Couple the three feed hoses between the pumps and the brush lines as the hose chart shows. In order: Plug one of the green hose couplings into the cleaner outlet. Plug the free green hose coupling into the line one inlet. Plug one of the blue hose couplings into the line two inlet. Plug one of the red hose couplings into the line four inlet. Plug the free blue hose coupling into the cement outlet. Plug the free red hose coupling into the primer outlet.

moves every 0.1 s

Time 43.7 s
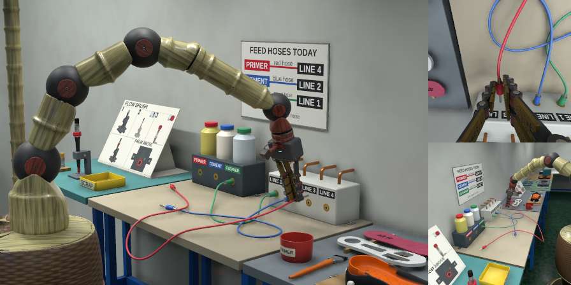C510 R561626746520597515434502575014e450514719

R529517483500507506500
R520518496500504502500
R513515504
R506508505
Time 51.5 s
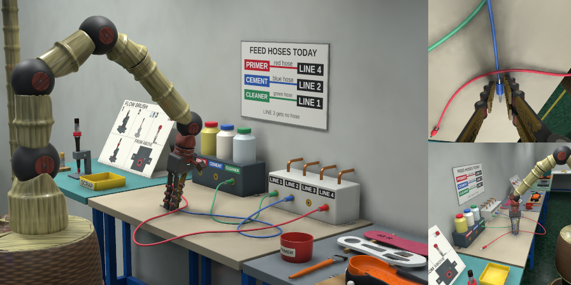C510 R464644792478597514442499418016e418506735

hold
hold
hold
hold
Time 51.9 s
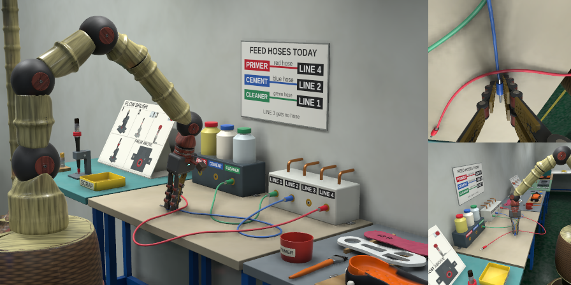C510 R464644792478597515442499418014e418506735

hold
hold
R500487499
R500475500501501499500
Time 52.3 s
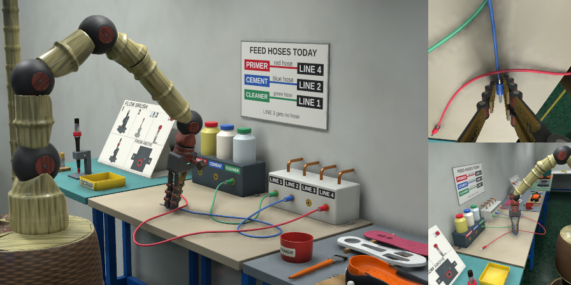C510 R464643792478596515442499418014e417506735

R500463505503507495500
R500462510505514491500
R502468518508521488500
R503477523510526486500
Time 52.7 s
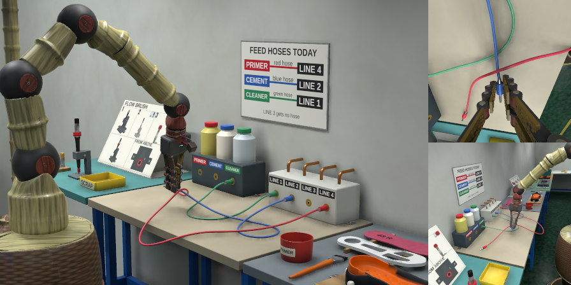C510 R465629798497597526426515434014e405498728

R505483527510529487500
R506484528510530489500
R507487527510529493500
R507489526510528496500
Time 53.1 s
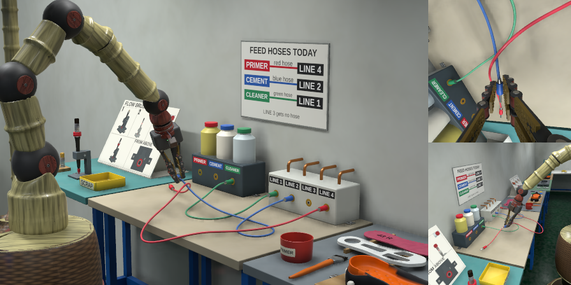C510 R468623809523591534409533473014e396495725

R508490528511528500500
R509492531512529505500
R510495533511531509500
R511498535509532512500
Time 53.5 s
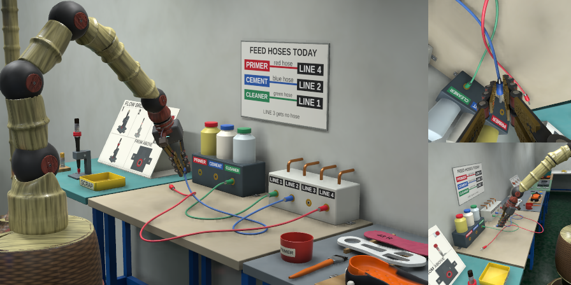C510 R472621823531589535405526518014e398496731

R512502535506532513500
R512505535503531514500
R512506535501531515500
R512507534499530515500
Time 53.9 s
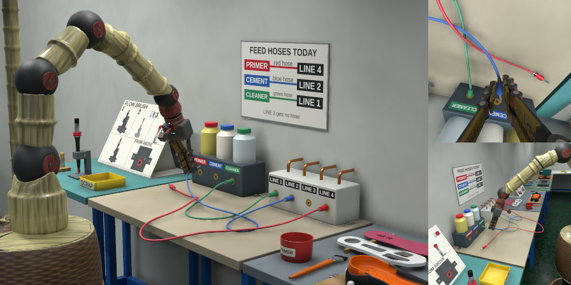C510 R477624836526593525417509555014e407502747

R512511531498526513500
R513515525498519510500
R513517518499511506500
R512516512
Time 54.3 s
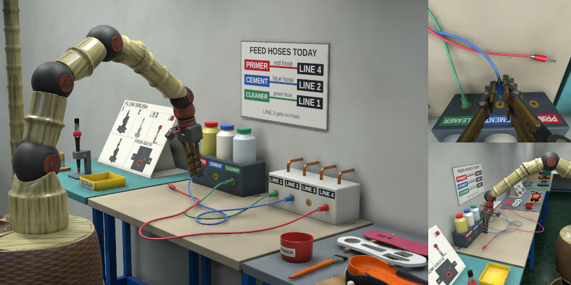C510 R482630848517597514436500577014e417512761

R508511507501501500500
R503505502
hold
R499498498500500500500
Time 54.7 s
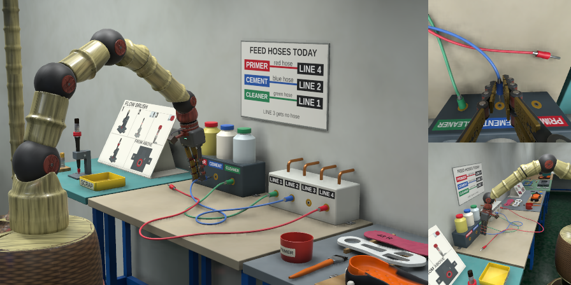C510 R484634850517597515436500577014e419515764

hold
hold
R502498500500501500500
R505498501
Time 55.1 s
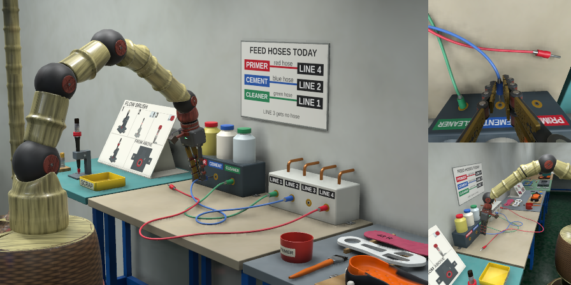C510 R485634850517597514437500578014e419516764

R507498503500501500500
R508498505
R509497507
R509498507
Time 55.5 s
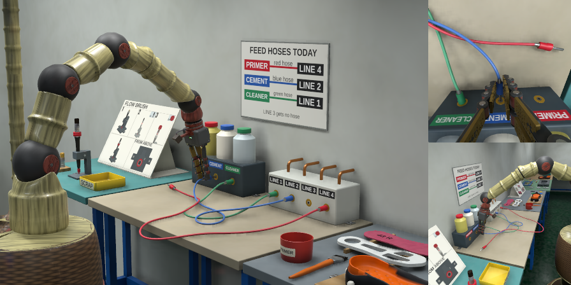C510 R488634853517598514438500578014e422518766

R510497507
R511497507
R512498509
R512498509
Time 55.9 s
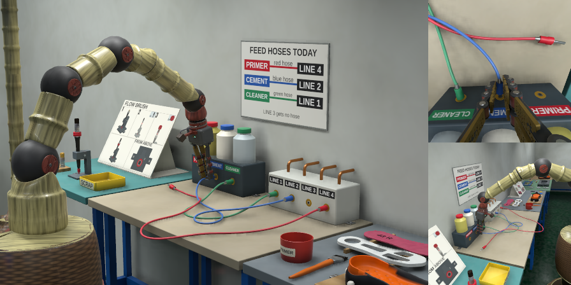C510 R491634855516598513437500578014e424521769

R511498509
R507498505
R500497499
R497497497
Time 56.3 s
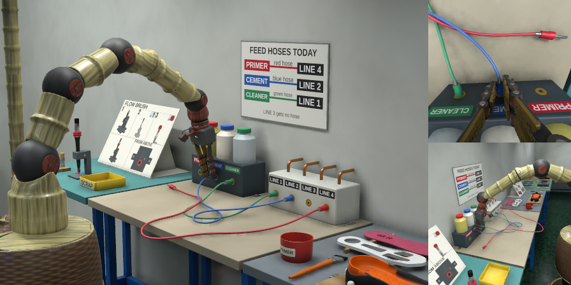C510 R493634857517598514437500578014e425522770

R496497496
hold
hold
R497497497499500500514
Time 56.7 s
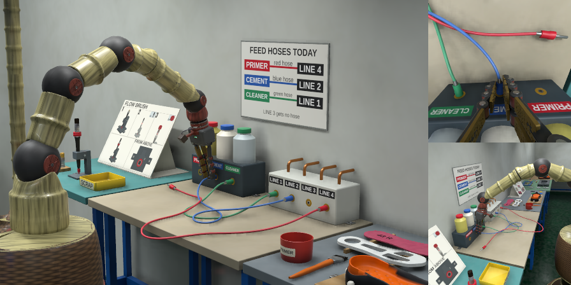C510 R493634856518597515437500578014e424521769

hold
hold
hold
R499498499
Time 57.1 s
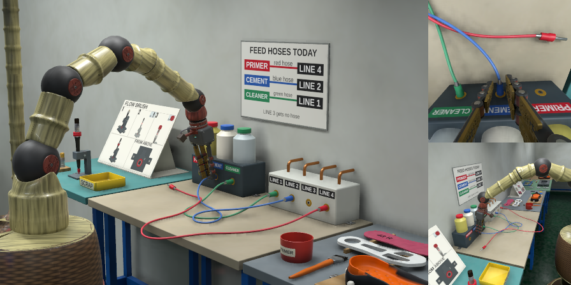C510 R492634856518597514437500578028e424521769

hold
R496494497
R491484492
R483474489501495498500
